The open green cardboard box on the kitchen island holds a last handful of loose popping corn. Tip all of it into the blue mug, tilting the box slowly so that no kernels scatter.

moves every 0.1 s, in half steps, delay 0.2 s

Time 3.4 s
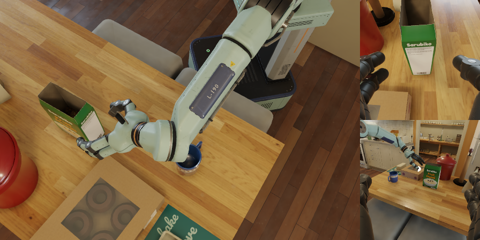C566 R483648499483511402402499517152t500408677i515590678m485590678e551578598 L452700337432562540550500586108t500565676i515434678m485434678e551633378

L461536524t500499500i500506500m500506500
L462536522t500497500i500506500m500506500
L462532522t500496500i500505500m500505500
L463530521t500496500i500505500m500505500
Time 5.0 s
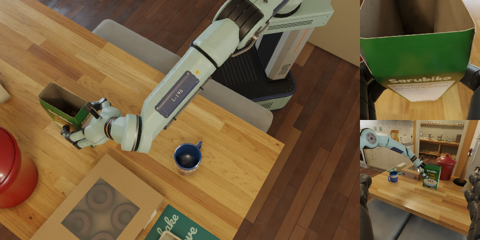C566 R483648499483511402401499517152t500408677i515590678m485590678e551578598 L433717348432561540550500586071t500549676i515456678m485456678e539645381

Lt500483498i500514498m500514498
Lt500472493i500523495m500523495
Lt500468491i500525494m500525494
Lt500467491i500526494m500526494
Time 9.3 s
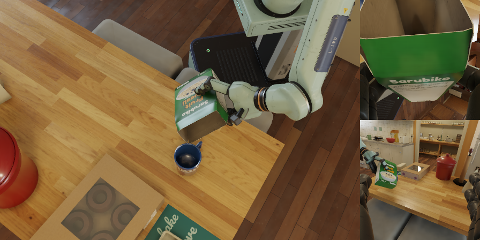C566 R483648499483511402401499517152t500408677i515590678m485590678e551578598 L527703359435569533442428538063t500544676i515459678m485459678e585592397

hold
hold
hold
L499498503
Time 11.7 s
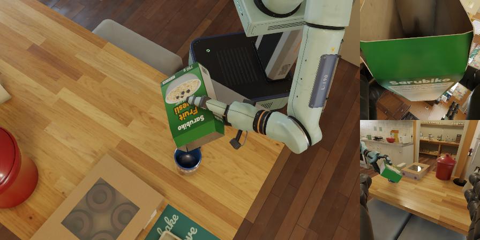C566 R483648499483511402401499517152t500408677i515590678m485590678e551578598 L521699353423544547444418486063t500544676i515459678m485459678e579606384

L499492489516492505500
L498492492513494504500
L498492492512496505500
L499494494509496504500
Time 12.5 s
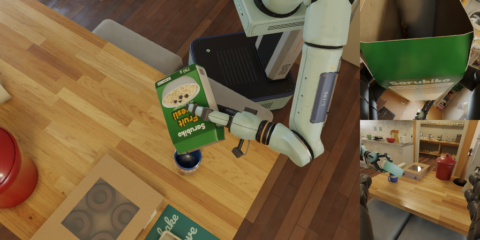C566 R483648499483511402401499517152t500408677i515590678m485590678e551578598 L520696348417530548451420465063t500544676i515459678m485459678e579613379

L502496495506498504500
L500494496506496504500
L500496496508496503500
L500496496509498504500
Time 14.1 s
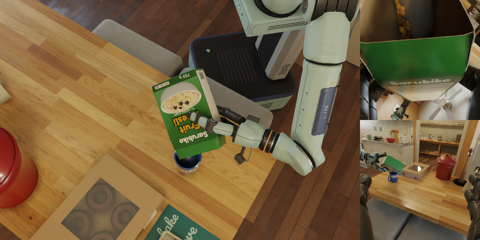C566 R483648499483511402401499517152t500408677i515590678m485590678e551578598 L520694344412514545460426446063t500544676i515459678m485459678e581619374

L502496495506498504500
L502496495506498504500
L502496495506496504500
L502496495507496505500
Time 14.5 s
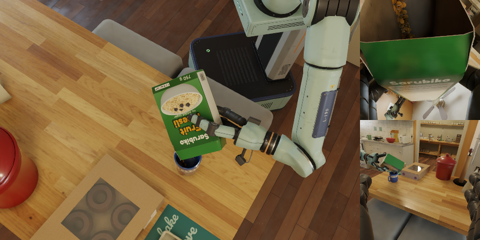C566 R483648499483511402401499517152t500408677i515590678m485590678e551578598 L520693342411511544463428441063t500544676i515459678m485459678e582621373

L502496495507498505500
L502496495506498504500
L500496496506498504500
L502496495506496504500
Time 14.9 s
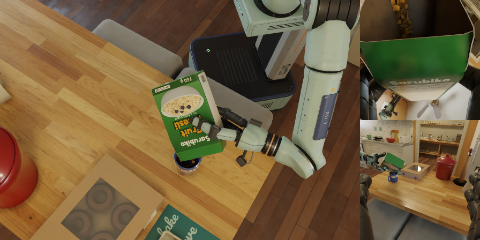C566 R483648499483511402401499517152t500408677i515590678m485590678e551578598 L521692341410506542466430437063t500544676i515459678m485459678e583622372

L502496495506496504500
L504496494506496504500
L502496495507498505500
L502498495507498505500
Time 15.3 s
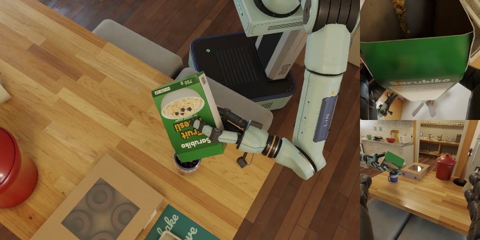C566 R483648499483511402401499517152t500408677i515590678m485590678e551578598 L521692339409503540469432433063t500544676i515459678m485459678e583624371

L502498495506498504500
L504496494506496504500
L504496494507496505500
L504498494509496504500
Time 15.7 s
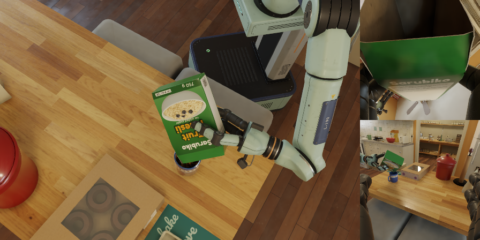C566 R483648499483511402401499517152t500408677i515590678m485590678e551578598 L521692338408498539471435430063t500544676i515459678m485459678e584625370

L504498494509498504500
L502496495507498505500
L501498497
L500498500501498502500
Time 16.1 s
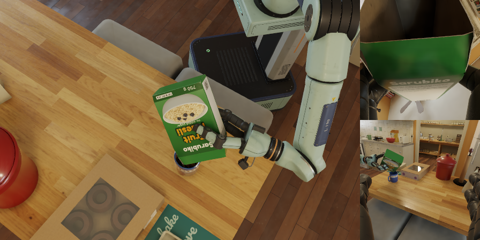C566 R483648499483511402401499517152t500408677i515590678m485590678e551578598 L522691337407494536475439425063t500544676i515459678m485459678e585627369

L500498500
hold
hold
L496498502496502502500
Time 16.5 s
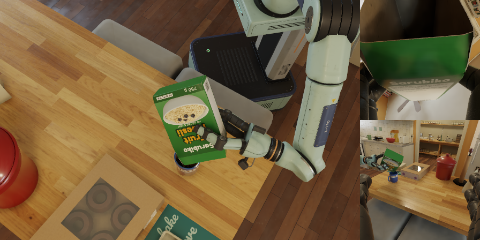C566 R483648499483511402401499517152t500408677i515590678m485590678e551578598 L522691336407492535477439424063t500544676i515459678m485459678e585628368

L492498502488504504500
L485496501479508508500
L477496503473510509500
L471496504470510511500
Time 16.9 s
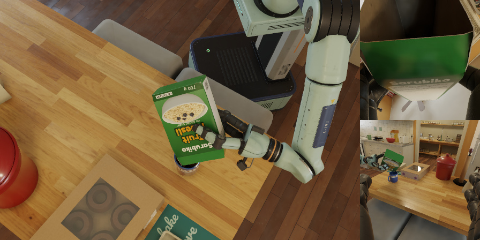C566 R483648499483511402401499517152t500408677i515590678m485590678e551578598 L521691336408493537476435428063t500544676i515459678m485459678e585628368

L464494505466510513500
L462496504466512513500
L459496503465512511500
L455498505465510511500
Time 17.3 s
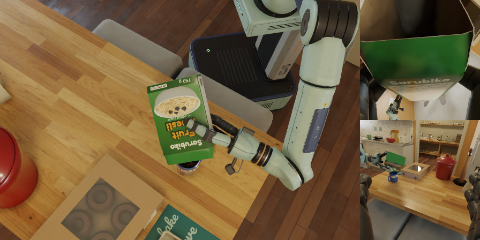C566 R483648499483511402401499517152t500408677i515590678m485590678e551578598 L514690337412495546477418448063t500544676i515459678m485459678e584630367

L454496506466510513500
L454498506466510513500
L451498505466512513500
L447498507467512510500
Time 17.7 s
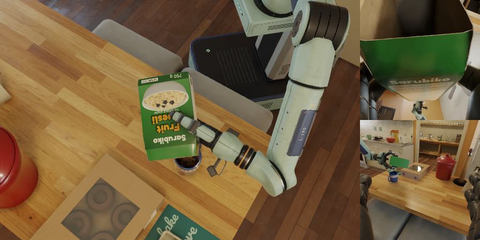C566 R483648499483511402402499517152t500408677i515590678m485590678e551578598 L505690338416501554481406472063t500544676i515459678m485459678e580633367

L447498507467510510500
L447498507466510513500
L447500507466510513500
L445502507466510513500
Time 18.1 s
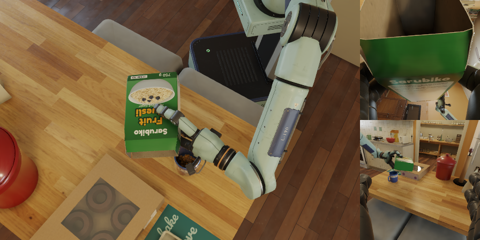C566 R483648499483511402402499517152t500408677i515590678m485590678e551578598 L494691339421509561487401499063t500544676i515459678m485459678e574635367

L445500507466510513500
L444500508465512511500
L445500507465512511500
L445500507466510513500
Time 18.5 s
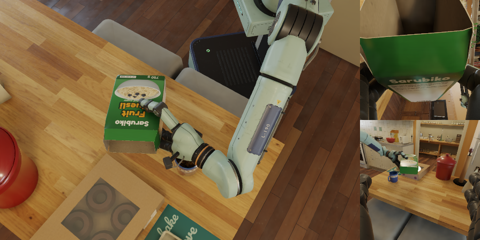C566 R483648499483511402402499517152t500408677i515590678m485590678e551578598 L483691341425518564497403525063t500544676i515459678m485459678e568637368

L447500507468510512500
L445502507468510512500
L445504507465510511500
L450502507465510511500
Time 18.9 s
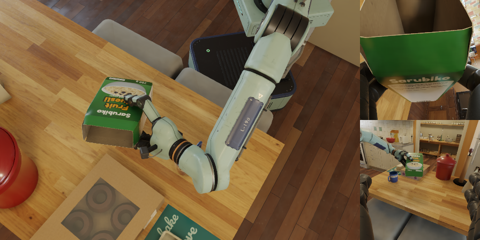C566 R483648499483511402402499517152t500408677i515590678m485590678e551578598 L471692343429528564508412548063t500544676i515459678m485459678e561640370

L451500509466510513500
L452502507466510513500
L452502507466512513500
L454502507465512511500
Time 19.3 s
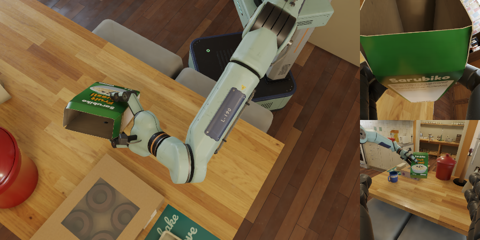C566 R483648499483511402402499517152t500408677i515590678m485590678e551578598 L460694344431539562520429567063t500544676i515459678m485459678e555641372

L457504508465510511500
L459504507466510513500
L461504506466512513500
L462504506466512513500
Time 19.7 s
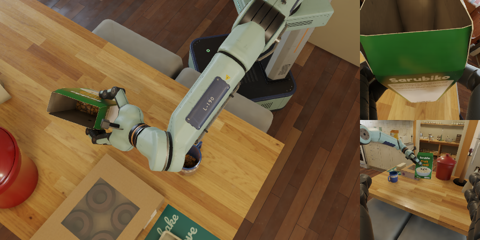C566 R483648499483511402402499517152t500408677i515590678m485590678e551578598 L450695346433548556532450581063t500544676i515459678m485459678e549641375

L465504506465510511500
L468506507465510511500
L466508508466510513500
L463514507468510512500
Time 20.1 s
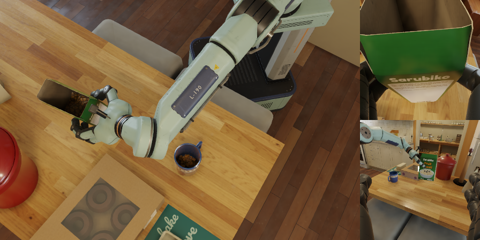C566 R483648499483511402401499517152t500408677i515590678m485590678e551578598 L442697347433556549542475587063t500544676i515459678m485459678e546640378

L462520508471510510500
L470528506480506505500
L481528503
L494516501
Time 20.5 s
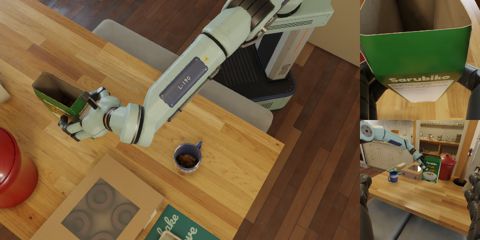C566 R483648499483511402401499517152t500408677i515590678m485590678e551578598 L434701348432561541550498586063t500544676i515459678m485459678e543638381

L500504500
hold
hold
hold
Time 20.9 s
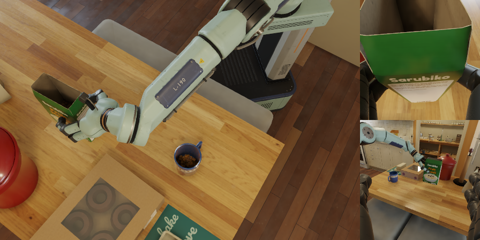C566 R483648499483511402401499517152t500408677i515590678m485590678e551578598 L433704348432562540550499586063t500544676i515459678m485459678e541640382

L500508500
L500520500
L500534500
L502540499499500503500
L502538499
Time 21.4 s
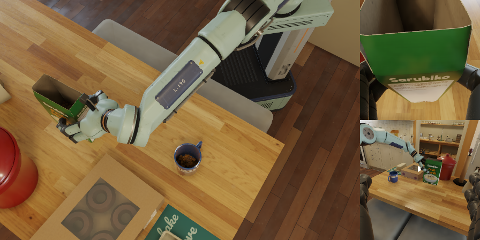C566 R483648499483511402401499517152t500408677i515590678m485590678e551578598 L433707348432562540550499586063t500544676i515459678m485459678e541641381

L500532500
L500520500
L500512500
L502504499
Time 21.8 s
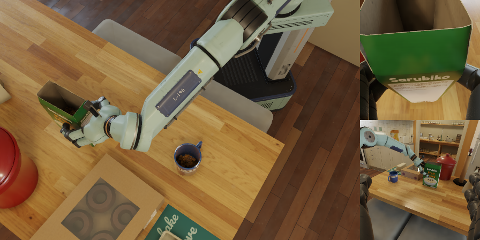C566 R483648499483511402401499517152t500408677i515590678m485590678e551578598 L433715348432561540550500586063t500544676i515459678m485459678e540645380

hold
hold
L500502500t500476494i500519496m500519496
Lt500492499i500507499m500507499
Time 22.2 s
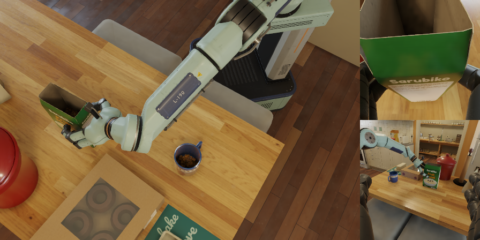C566 R483648499483511402401499517152t500408677i515590678m485590678e551578598 L433717348431561540550500586063t500544676i515459678m485459678e540646380

Lt500501500i500499500m500499500
hold
Li500499500m500499500
Lt500499500
Lt500502500i500498500m500498500
Lt500506500i500493500m500492500
L507494496t500511500i500488500m500487500
L516484492t500512500i500487500m500487500
L531468482t500511500i500488500m500489500
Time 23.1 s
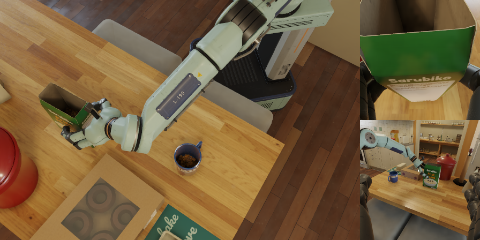C566 R483648499483511402401499517152t500408677i515590678m485590678e551578598 L433717348432561540550500586075t500550676i515453678m485453678e540646380

L544456476t500510500i500490500m500490500
L555444468t500510500i500489500m500489500
L561436465t500510500i500489500m500489500
L562430464t500506500
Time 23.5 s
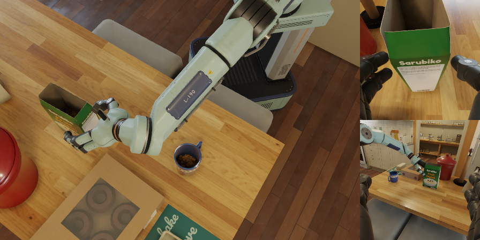C566 R483648499483511402401499517152t500408677i515590678m485590678e551578598 L440710344431561539550501587103t500564676i515439678m485439678e545641378

L559428466i500496500
L555428468
L549432473
L537446479
